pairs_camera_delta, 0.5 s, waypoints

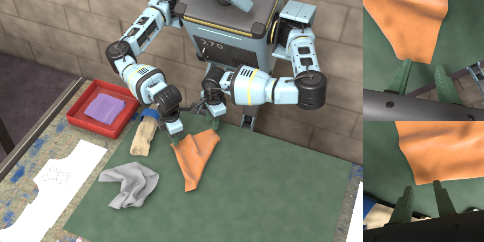R -29 61 1599, 8 64 76, 39 68 -61, 32. L 112 5 1641, 1 67 75, -40 -68 61, 39. Base. Camera 2158, -3 -66 -75

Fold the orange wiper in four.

R: position x=+5 y=+24 z=+33 rotation rx=-4.1 ry=+2.1 rz=+1.3 | L: position x=-1 y=+31 z=+30 rotation rx=+0.1 ry=+1.0 rz=-0.9
